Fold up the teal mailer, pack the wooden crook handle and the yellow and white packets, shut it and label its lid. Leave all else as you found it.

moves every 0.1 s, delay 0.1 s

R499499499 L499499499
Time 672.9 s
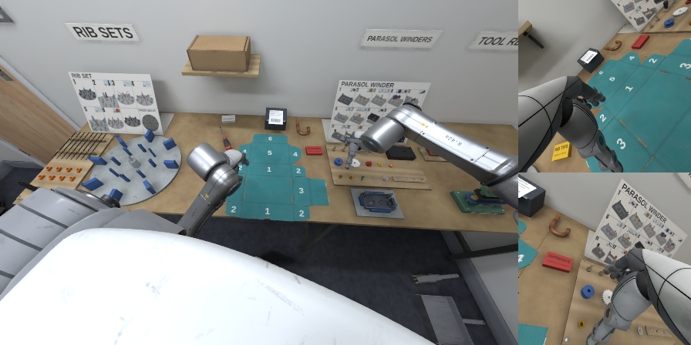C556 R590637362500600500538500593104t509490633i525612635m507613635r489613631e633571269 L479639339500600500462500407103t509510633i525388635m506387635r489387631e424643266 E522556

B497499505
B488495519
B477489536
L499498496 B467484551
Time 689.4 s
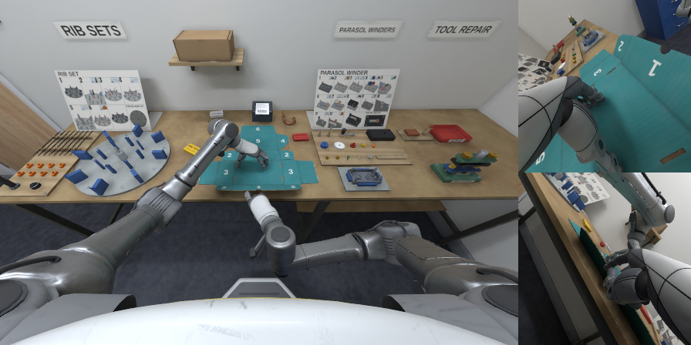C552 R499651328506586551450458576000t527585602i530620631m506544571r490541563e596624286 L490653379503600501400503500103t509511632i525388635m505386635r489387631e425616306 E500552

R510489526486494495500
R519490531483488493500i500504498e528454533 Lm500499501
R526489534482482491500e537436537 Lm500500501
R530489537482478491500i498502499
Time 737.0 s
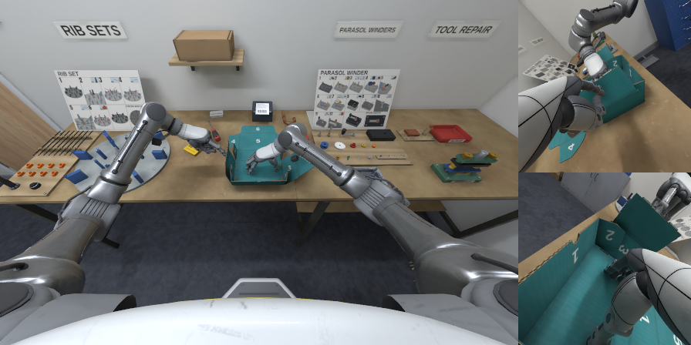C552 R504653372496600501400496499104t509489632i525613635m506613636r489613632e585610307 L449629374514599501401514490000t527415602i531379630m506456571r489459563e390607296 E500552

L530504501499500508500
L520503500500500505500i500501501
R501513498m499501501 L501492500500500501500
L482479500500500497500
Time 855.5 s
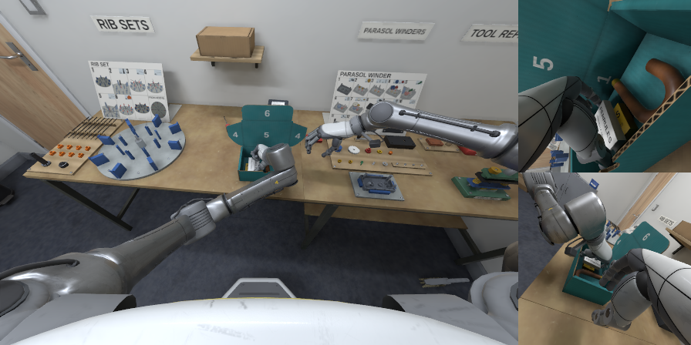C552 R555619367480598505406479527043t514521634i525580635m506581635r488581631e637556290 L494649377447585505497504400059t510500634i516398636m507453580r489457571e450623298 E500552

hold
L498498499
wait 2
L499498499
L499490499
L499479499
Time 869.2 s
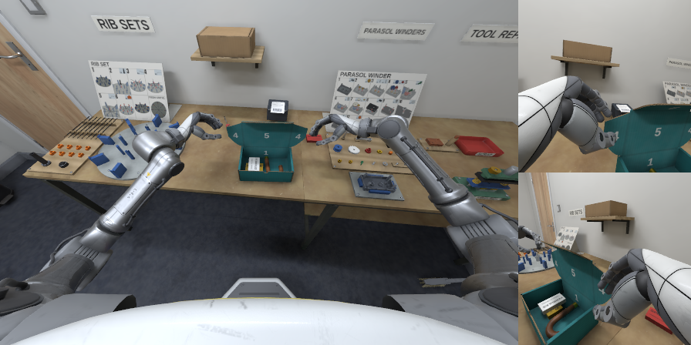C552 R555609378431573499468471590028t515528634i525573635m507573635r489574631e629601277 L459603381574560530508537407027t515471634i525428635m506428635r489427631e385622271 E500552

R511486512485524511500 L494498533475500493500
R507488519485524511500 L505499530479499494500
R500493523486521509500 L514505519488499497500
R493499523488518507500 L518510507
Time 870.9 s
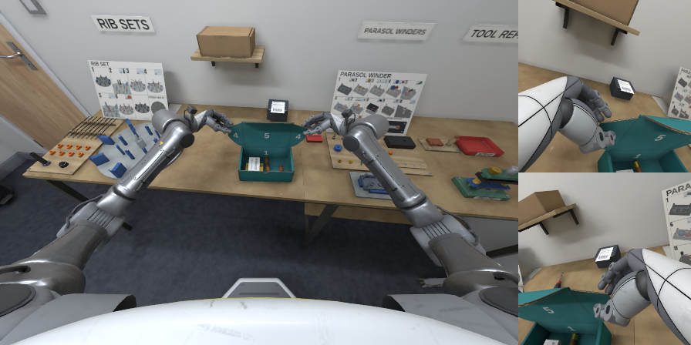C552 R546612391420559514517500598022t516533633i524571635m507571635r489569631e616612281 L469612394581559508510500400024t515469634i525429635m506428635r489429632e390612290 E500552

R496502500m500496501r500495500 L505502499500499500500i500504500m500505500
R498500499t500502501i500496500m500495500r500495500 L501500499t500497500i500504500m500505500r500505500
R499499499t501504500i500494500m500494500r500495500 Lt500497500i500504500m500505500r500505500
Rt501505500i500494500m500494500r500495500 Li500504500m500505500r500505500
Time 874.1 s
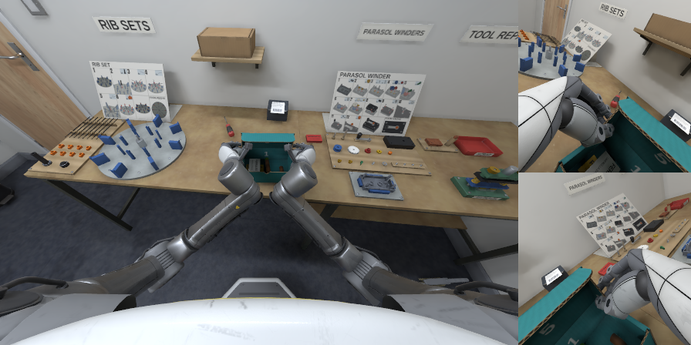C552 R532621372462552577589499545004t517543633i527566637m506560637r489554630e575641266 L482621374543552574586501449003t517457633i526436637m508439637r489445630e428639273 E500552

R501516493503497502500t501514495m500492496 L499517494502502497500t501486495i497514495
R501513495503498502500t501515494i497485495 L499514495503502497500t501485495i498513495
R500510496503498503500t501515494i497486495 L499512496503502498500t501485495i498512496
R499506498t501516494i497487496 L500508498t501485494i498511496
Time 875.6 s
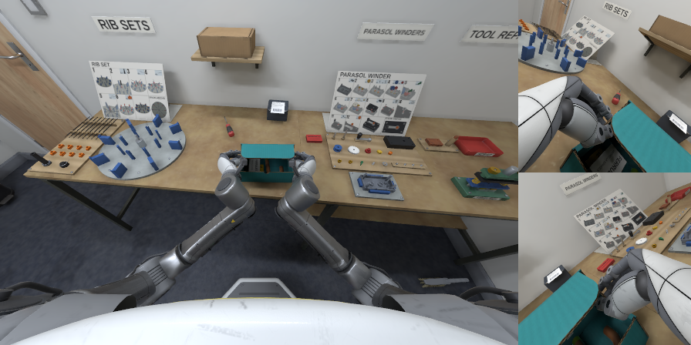C552 R533628368458545579588500547006t517541634i526565637m506561637r489556630e579643255 L480627370547545576585500448003t517459633i525439636m507441637r489445630e423642263 E500552

Rt499496500i500503500m500504500r500504500 Lt500493498
R500499499t500499500i500501500m500501500r500501500 Lt500493498
Rt499496500i499505500m500505500r500505500 Lt500493498i499505499
R500498497i499503499m500504499r500508501 Lt500493498m500504499r500499500
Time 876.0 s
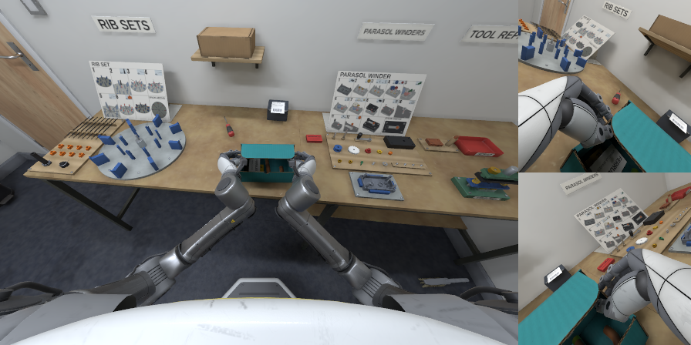C552 R533628368458545579588500547011t517538634i526567636m507564637r489558630e579643254 L480627370547545576585500448003t517460634i526439636m507441637r489445631e423642263 E500552

R500498492i499501499 Lt500493498
R501499486i500498499m500501499e504501491 Lt500493498
R504499480t500499501i500497500e508501485 Lt500493498
R510499477t499496501i500501500m500502500r500504500e511501481
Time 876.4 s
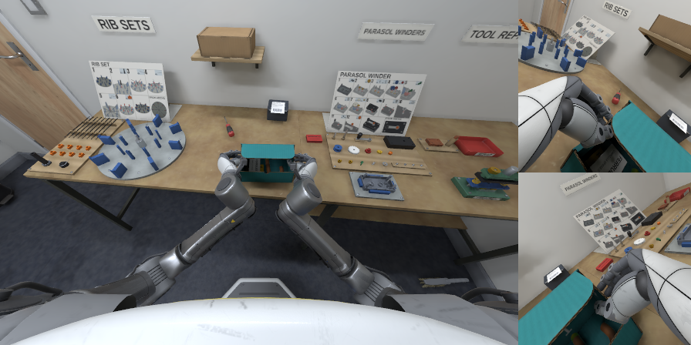C552 R533628364458545579588500547016t516536634i525568635m507567635r489566631e580643252 L481627370547545576585500447003t517460634i526439636m507442637r489444631e423642263 E500552

R522495483e518498483
R532491493500499499500t500498500i500501500m500501500r500502500e527493491
R531481504499495494500t500497500i500503500m500503500r500503500e536486508
R524469511498489488500t500499500i500501500m500501500r500501500e542479527
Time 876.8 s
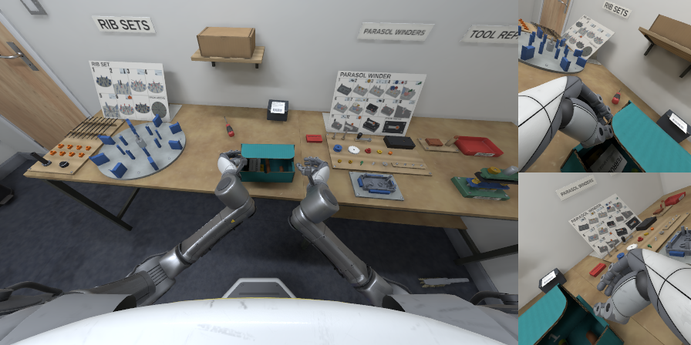C552 R544625359458546578587499548021t515532634i525569635m507569635r489570631e588642245 L481627370547545576585500447003t517460634i526439636m507442637r489444631e423642263 E500552

R513459517496484483500t499496500i500504500m500504500r500504500e546469545 L501502499
R503455520495480479500t500499500i500501500m500501500r500501500e546459556 L501503497500500500500
R493461517495478477500t499496500i500504500m500504500r500504500e539455555 L501504496501500499500
R485471510495478477500t500499500i500501500m500501500r500501500e530456548 L502504496501500499500
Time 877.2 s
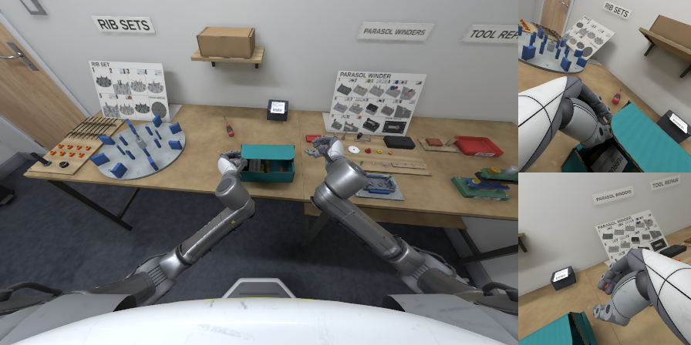C552 R548608366454563563569481570027t515529635i525573635m507572636r489573631e607629262 L481628369546544577585500448003t517460634i526439636m507442637r489444631e423642262 E500552

R476482503495478477500t499496500i500503500m500504500r500504500e520460543
R470491499495478477500t500499500i499500500m500501500r500501500e511464540
R467495497495479478500t499496500i500503500m500504500r500504500e504466539
R466495496494478478500t500499500i500501500m500500499r499500500e498466540
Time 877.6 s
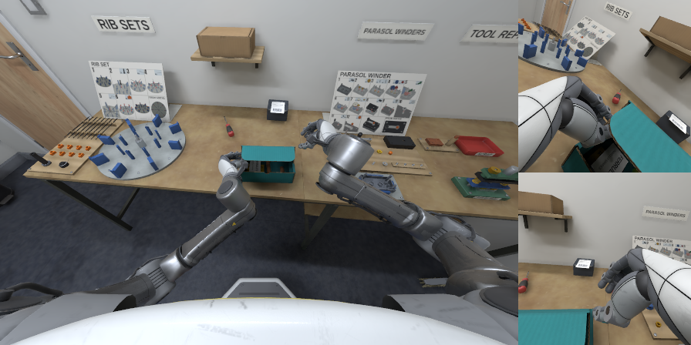C552 R537603366462582543534469589033t515526635i525575635m507576636r489576631e617611281 L481628369546543577586500448003t517460634i526439636m507441637r489444631e423642261 E500552

R466496496494478478500t499496500i500504500m500503500r500503500e493466541
R464497496495478478500t500499500i500501500m500501500r500501500
R459499498495480480500t499496500i500504500m500504500r500504500
R456501499496483483500t500499500i500501500m500501500r500501500
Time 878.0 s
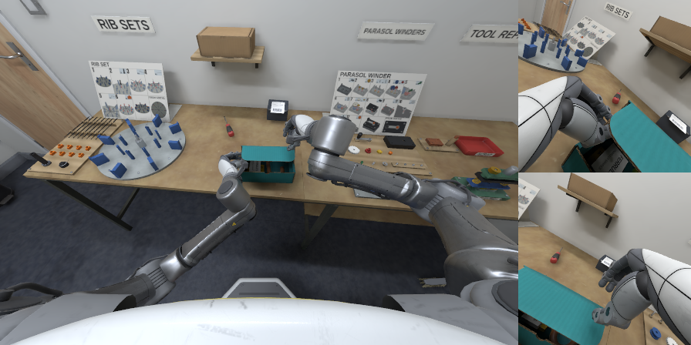C552 R523602365481595527493472596038t514523635i525578635m507578635r489579631e614597299 L481628369546543577586500448003t517460634i526439636m507441637r489444631e423642261 E500552

R461502499497487487500t499497500i500504500m500504500r500503500
R470503499498491492500t499496500i500504500m500504500r500504500
R484501499499496496500i500503500
R495499499r500502500
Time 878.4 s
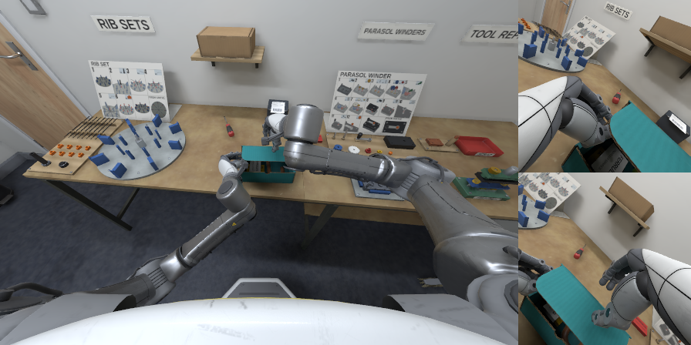C552 R509604364494598520472479594047t513519635i525583636m507583635r489583631e602590312 L481628369546543577586500448003t517460634i526439636m507442637r489444631e424642260 E500552

Re502497501
hold
hold
hold
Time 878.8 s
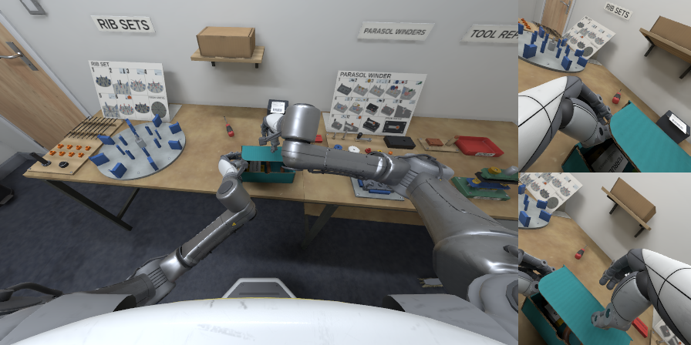C552 R508604364494598520472479594049t513518635i525583636m507583635r489584631e600589314 L481628369546543577586500448003t517460634i526439636m507442637r489444631e424642260 E500552

hold
R501506497
R501513495
R501515494500501500500
R501514495
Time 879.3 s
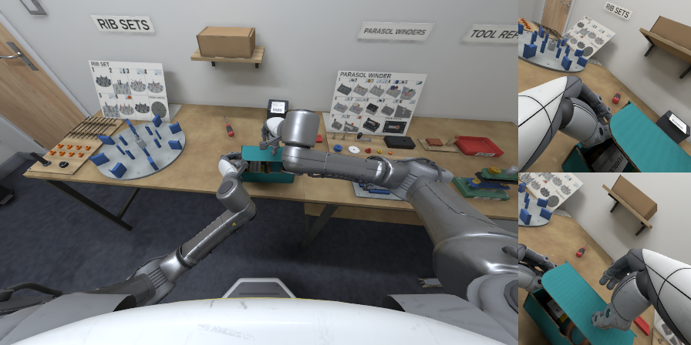C552 R509607363494598520472479594049t513518635i525583636m507583635r489584631e601591312 L481628369546543577586500448003t517460634i526439636m507442637r489444631e424642260 E500552

R500512496503501501500
R500509498505501502500 Lt500495499i499503499m500502499
R500505499504500501500t500500499 Lt500498500i500501500m500501500
R500502499 Lt500501500i500499500m500499500
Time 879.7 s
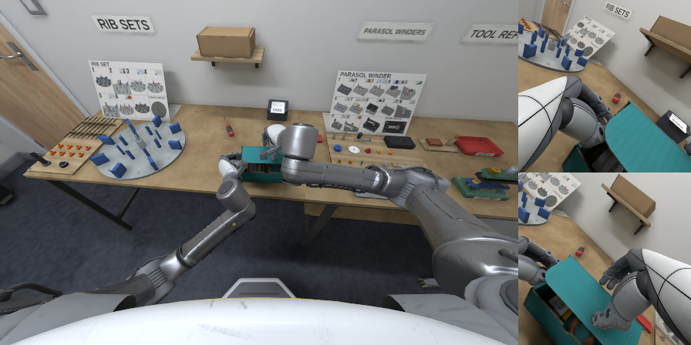C552 R509612363493597524474475593049t513518634i525583636m507583635r489584631e602596309 L481629369547544577586500448003t517460634i525439636m507441637r489444631e424642260 E500552

R500501499 Lr500499500
Li500499500m500499500r500498500
Lt500501500i500499500m500499500r500498500
Li500499500m500498500r500498500
Lt500501500i500499500
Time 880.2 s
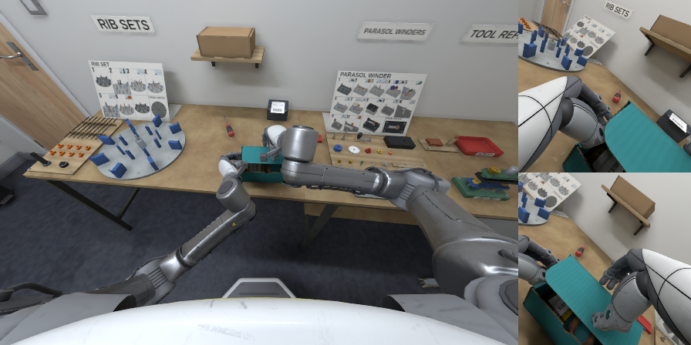C552 R509612362493597525474474593049t513518634i525583636m507583635r489584631e602597308 L481629369547544577585500448007t517462634i526437636m507440637r489441630e423642260 E500552

hold
Rt500501501 L499499499t500503500i500497500m500497500r500497500
L498498499t500501500i500499499m500498499
L499498498t499504500i499497499m499494498r500493501
L500498496
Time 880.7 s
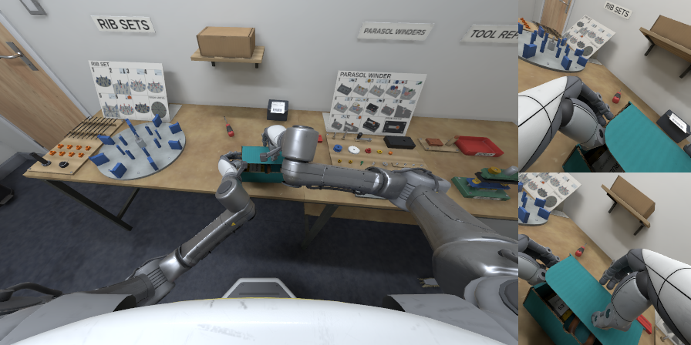C552 R509612362493597525474474593049t513518634i525583636m507583635r489584631e602597308 L481628369547544577585500448011t516464634i526435636m507437637r489438631e423642260 E500552

L499499492t500502500m500497499
L498499487e496501493
Ri500499500 L495499481t500499500r500499500e493502488
L491499478t500501500i500498500m500498500r500497500e490502484
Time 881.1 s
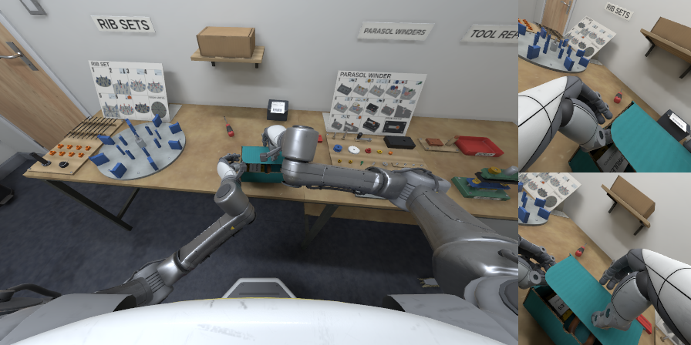C552 R509612362493597525474474593049t513519635i525583636m507583635r489584631e602597308 L480628364547544577585500448017t516466634i525433635m507433635r489433631e422643258 E500552

Rt500500499 L481496484e484500486
L472493494t500502500e477496492
L469492507500504501500t500503500i500498500m500498500r500498500e469491502
L470492520499508502500e462485513
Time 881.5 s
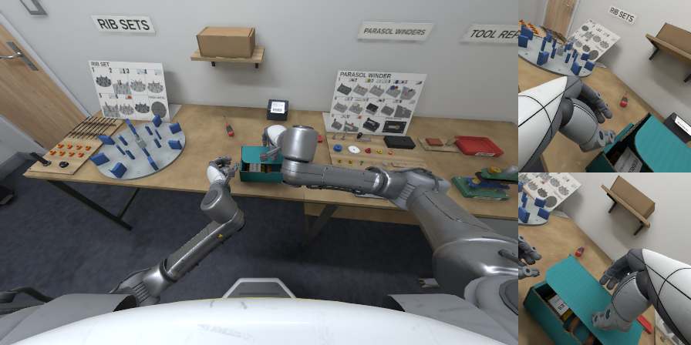C552 R509612363493597525474474593049t513518634i525584636m507583635r489584631e602597308 L471626360547544576585500447020t516468634i525431635m507431635r488430631e415642252 E500552

L477493536497514504500e457476530
Ri500498499 L486493549496520506500e455466545
L493495556496523507500e457458553
L498496558496525507500t500499500e462450557
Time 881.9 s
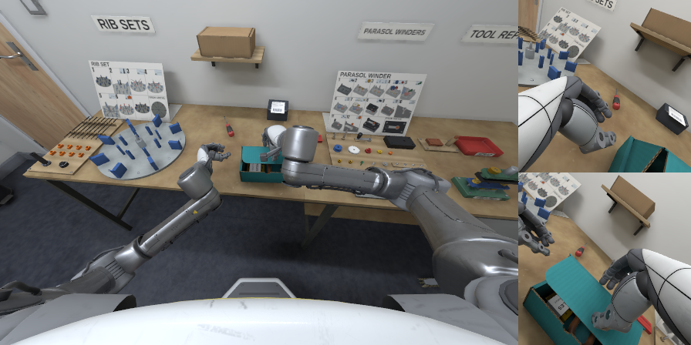C552 R509612363493597525474474593049t513518634i525583635m507583635r489584631e602597308 L464624377561551561569503428024t515470634i525430635m507429635r488429631e398632264 E500552

L508501555496526508500e473447558
Ri500499500 L518507551496527508500e486446560
Rt500501501 L529514544496527508500e501448560
Rt500501501i500499501 L537518538496525508500e515449561
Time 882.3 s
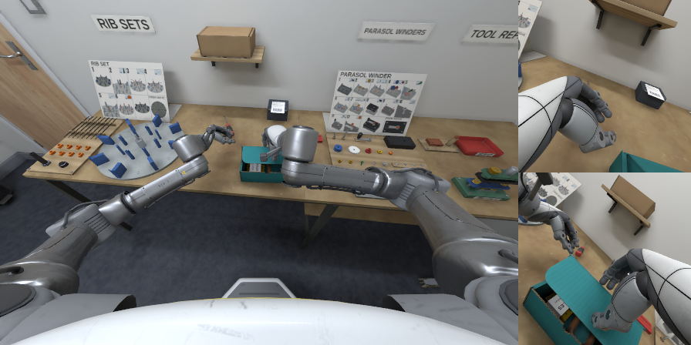C552 R509612362493597525474474593049t513518634i525583635m507583635r489584631e602597308 L470628399573561530536504407023t515469634i525430635m507429635r488429631e386611288 E500552

L543519529496522507500e526453557
L545518520497519506500e533460550
L542514504498512505500e531484529
L537510489e525508509
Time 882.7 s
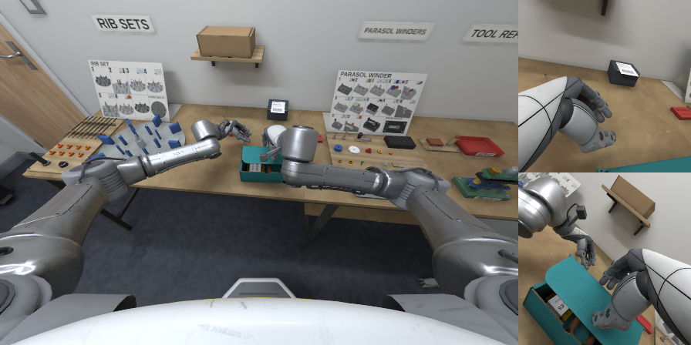C552 R509612362493597525474474593049t513519635i525583636m507583635r489584631e602596308 L488636409573568504505500400023t515469634i525430635m507429635r488429631e395591311 E500552

L530507484
L522504487
L512502493
Rt500500499
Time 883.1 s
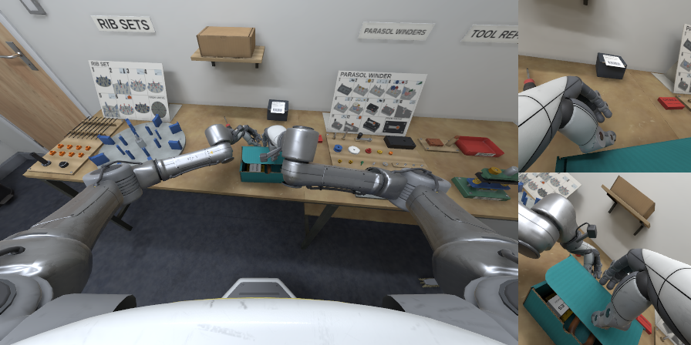C552 R509612362493597525474474593048t513519635i525583636m507583635r489584631e602597308 L499639403572570502503500400023t515469634i525430635m507429635r488429631e402596312 E500552

hold
L500500498
Ri500499499
R500501499
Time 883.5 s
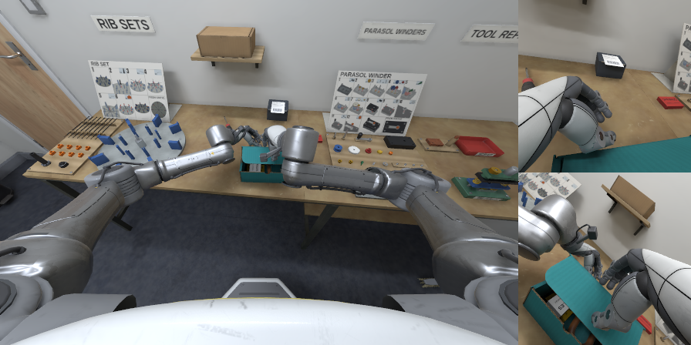C552 R509612362493597525474474593049t513518634i525583636m507583635r489584631e602597308 L499640403572570502503500400023t515469634i525430635m507429635r488429631e403597312 E500552

R501506500504500502500 L501499498
R501512500510500503500t500501500i501500500m500499500r500499500 L501499496
R502518500514500504500t500508500i500497500m500498500r500496500
R502522501517500505500t500508500r500495500e509526472 L500499498
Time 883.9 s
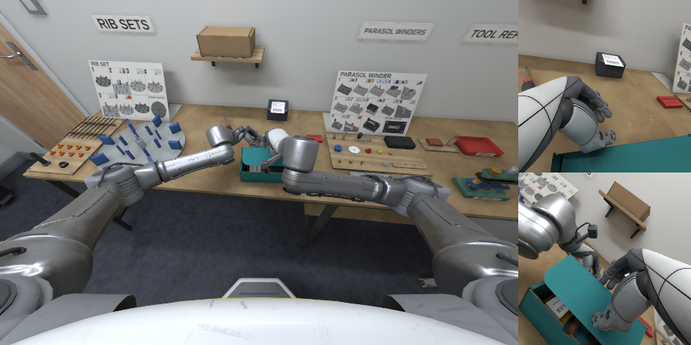C552 R509616363490594534475465590049t513518634i525584635m507583635r489583631e603600304 L499640403572570502503500400021t516467634i525430635m507429635r488429631e403597312 E500552

R502523502517500505500t500508500i499496500r500496500 Lt500503501
R502522501516500504500t500507499i499495500m500498500r500496500
R502520500512500503500t500506499m500498500 Lt499504501
R501518498509500503500t500505499i500496500
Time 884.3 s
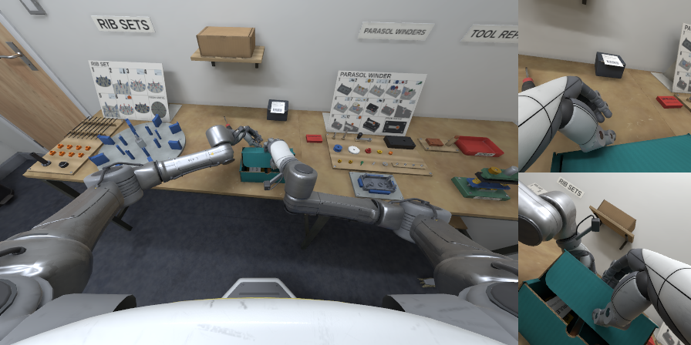C552 R510624364485582555478443579042t514523634i525581635m507581635r489578631e606611293 L499640403572570502503500400022t516467634i525430635m507429635r488429631e403597312 E500552

R500518496506500502500t500504500
R500518495t499503500 Lt499504500
R500512497501500500500t499504500
Rt500506499
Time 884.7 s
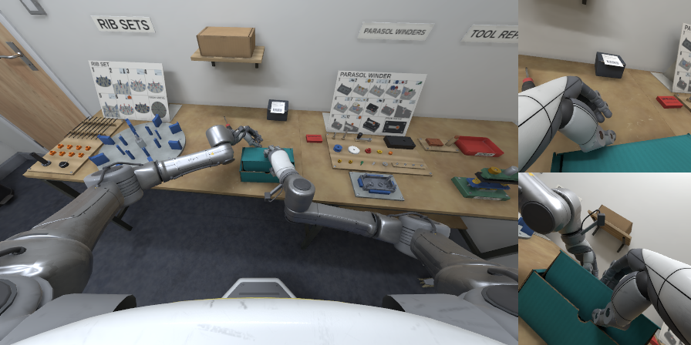C552 R510630363483578560479437575042t514523634i525581635m507580635r489577631e606617285 L499640403572570502503500400022t516468634i525430635m507429635r488429631e403597312 E500552

Rt499505499 Lt499505500
Rt499504499
R500501501498500499500t499503500i500497500e501495506 L498499499
R501497501488500497500t500501500i500499500e501484520 L489494503t499506501
R501494500478500494500t500499500i500501500m500501500r500501500 L477488508501500500500
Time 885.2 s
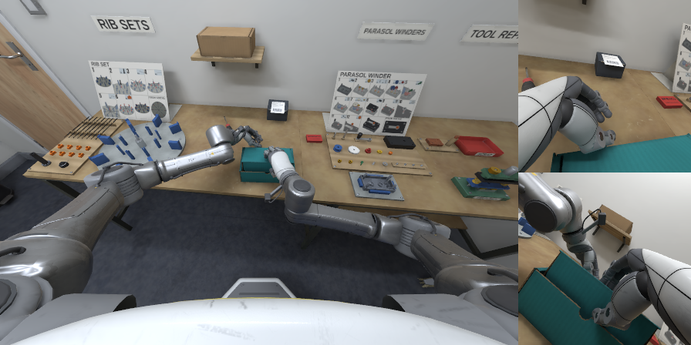C552 R510631363483578560479438575041t514523634i525581635m507580635r489577631e606617285 L499639403572570502503500400022t516468634i525430635m507429635r488429631e402597312 E500552

R500498496477500493500 L465481513502500502500t500501501
R499505491482499494500 L458476512505499506500t500498500
R499511489487500496500m500499500r500501500 L460473503511498513500t501497500
R500514491490500497500t500498500i500502500m500501500r500502500e497496507 L465473493517498520500i500499500r500499500e476494487
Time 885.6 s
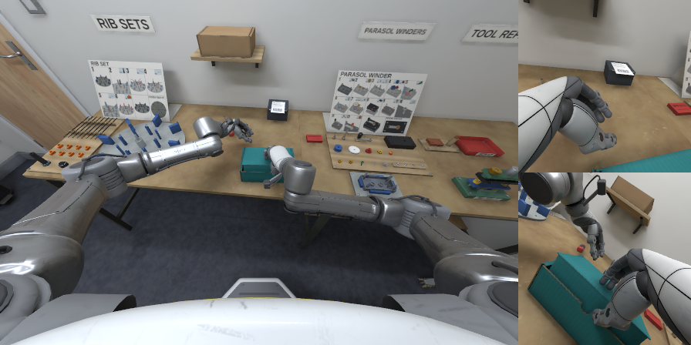C552 R510631360490594534475465590045t514522634i525583635m507583635r489577631e606609295 L485632408569572505504504400026t515472635i525430635m507429635r488429631e394589312 E500552

R501514493494500498500t499493500i500505500m500503500r500507500e499498503 L468474488519497523500e478497486
R501511496t498490500i500508500m500506499r500512500 L470476487520497523500m500499500e481499486
R501507498i500505500m500505499 L471478488520497523500e484500486
Ri500501500m500504500r500505500 L472479489519497522500t500501500r500499500e486499488
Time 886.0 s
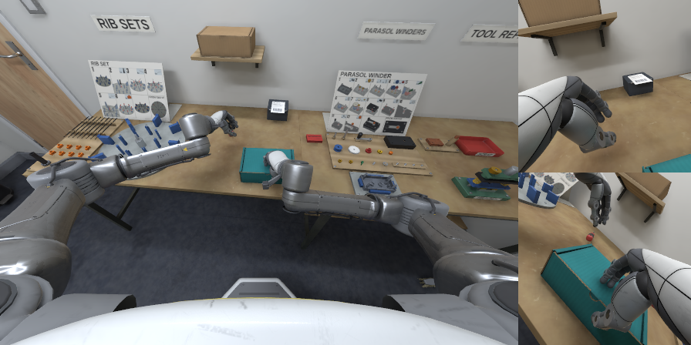C552 R511637357493597525474474593055t513516634i525588635m507589635r489585631e605609296 L470622405542586530502532405025t515470635i525429635m507429635r488428631e383587306 E500552

Rt500499500 L476482490517497520500e488499490
Ri500499500 L479486491514498517500
L485490494510498513500
L490493496507499508500
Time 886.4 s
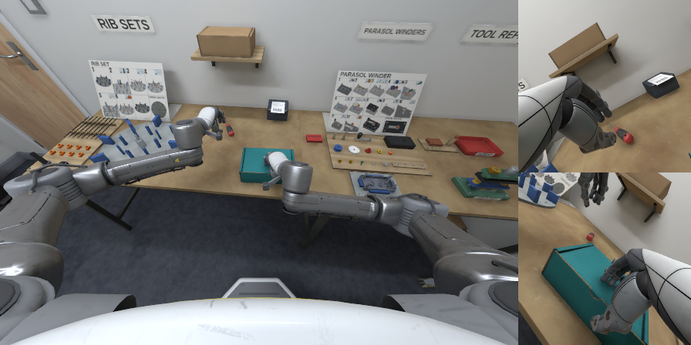C552 R511637357493596525474474593061t512512634i525590635m507590634r489590631e605609296 L457614402515584553493554416026t515471635i525429635m507428635r488427632e377586301 E500552

Rm500503502 L496496498504500504500
L499498499
hold
R500502500
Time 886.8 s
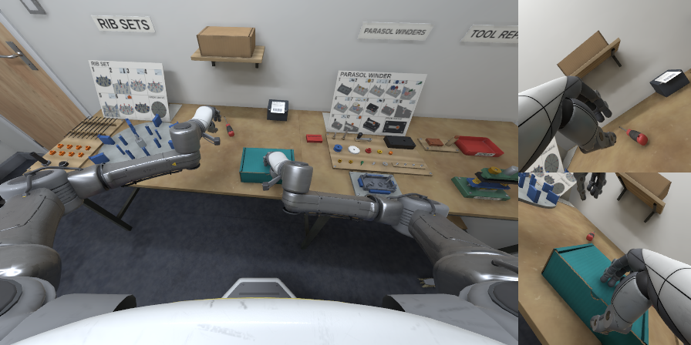C552 R511637357493596526474473593061t512513634i525589635m507590635r489590631e605609296 L454612402508581559489559420026t515471635i525429635m507428635r488427632e376586299 E500552

hold
Rm500503502
L501499499
L502500499
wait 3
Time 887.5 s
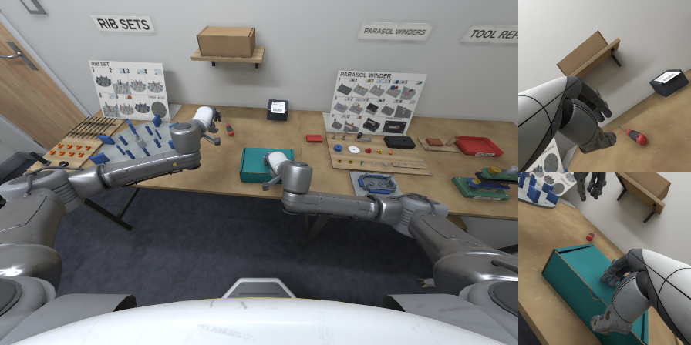C552 R511637357493596526474473593061t512513634i525589635m506590635r489590631e605609296 L454612402508581558489559420026t515471635i525429635m507428635r488427632e376586299 E500552

R506491501m500500501
R512481502498501500500t500502500i500498500m500499500r500498500
R516479506497504500500t500501500i500499500m500499499r500496500
R520482509496507499500t501511499i500494500m500497499r500495500
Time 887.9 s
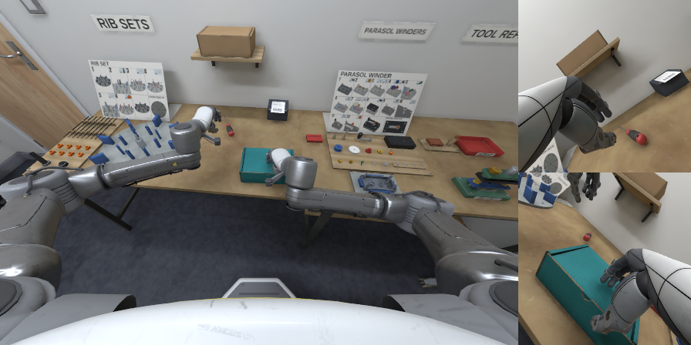C552 R514632358493597524475475594059t512513634i525588635m506590636r489589631e607607296 L454612401508581558489559420026t515471635i525429635m507428635r488427632e376586299 E500552

R521485511495509499500t500501500i500499500m500498500r500499500
R522488512495510499500t500502500i500496500m500495500r500497500e505486507
R522488513495510500500t500503500i500495500m500493500r500495500
R522488513495509500500t501506500i500493500r500493500
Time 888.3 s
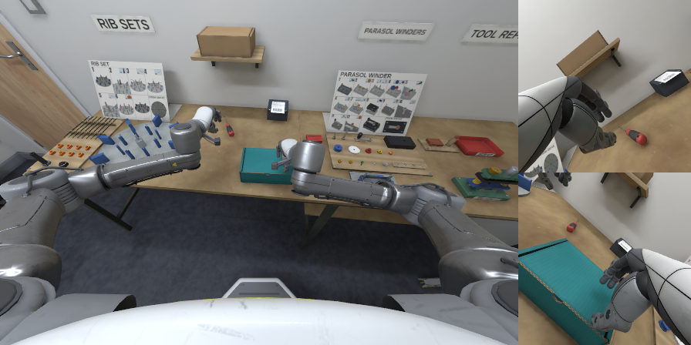C552 R523627363497598517488482598052t513517634i525584635m506586635r489584632e610602299 L454612401508581558489559420026t515471635i525429635m507428635r488427632e376587299 E500552

R522489513495509499500t501508500i500495500m500493500
R521488512495509499500t501504500i500495500m500494500r500495500
R518490510495508499500t500503500i500495500m500495500r500495500
R515492508496507499500t500503500i500495500m500495500r500495500
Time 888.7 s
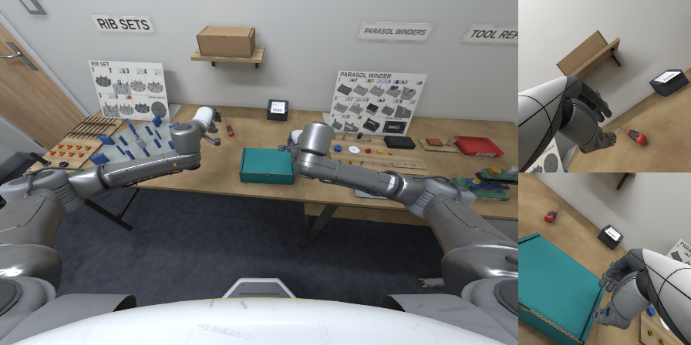C552 R533623368499600509502491600036t514525634i525577636m506577635r489577632e611597301 L454613401508581558489559420026t515471635i525429635m507428635r488427632e376587299 E500552

R509495504i500496500m500495500r500496500
Rt501503500
Rt500506499i500496499
Rt501516496i499490497m500496498
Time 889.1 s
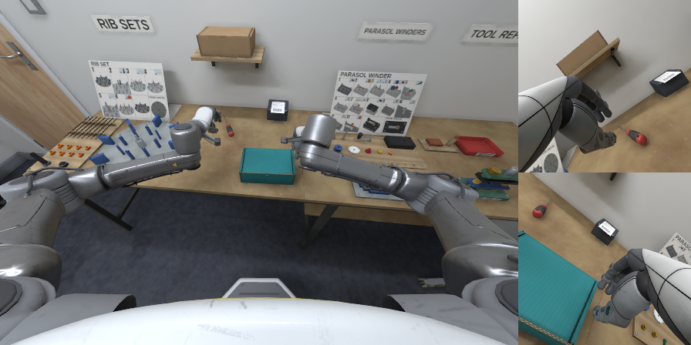C552 R536621370500600507506493600028t515528634i525572635m506572635r489572632e612595302 L454612401508581558489559420026t515471635i525429635m507428635r488427632e376587299 E500552

Rt500500501i500501500m501500500 B500500499
Rt499496501i500504501m500501500 B504502490
Rm500502501 B510506474
B516510458
